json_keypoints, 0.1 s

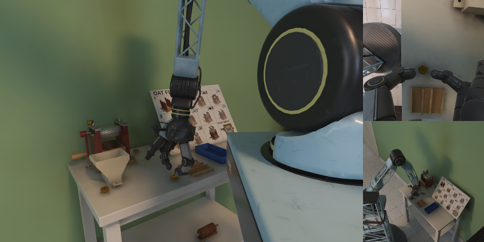R 317 -415 829, 16 13 -98, 64 -77 0, 32, tips 0 -29 157, 30 125 157, 0 27 160, -30 124 157. Base. Camera 216 295 1155, 9 -97 -22, -100 -9 -4
{"arm": {"points": [298.3, -430.7, 946.8, 300.8, -395.0, 829.4, 333.9, -435.0, 829.4], "thumb": [0.0, -28.7, 157.5], "index": [30.3, 124.7, 156.8], "middle": [0.0, 26.5, 159.7], "ring": [-30.3, 124.2, 157.2]}, "base": [0.0, 0.0, 0.000]}

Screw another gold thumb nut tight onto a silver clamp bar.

{"arm": {"points": [297.3, -430.3, 931.7, 300.0, -394.7, 814.2, 333.0, -434.7, 814.3], "thumb": [0.0, -28.6, 157.3], "index": [30.3, 124.8, 156.7], "middle": [0.0, 26.4, 159.6], "ring": [-30.3, 123.8, 157.6]}, "base": [0.1, 0.0, 0.000]}
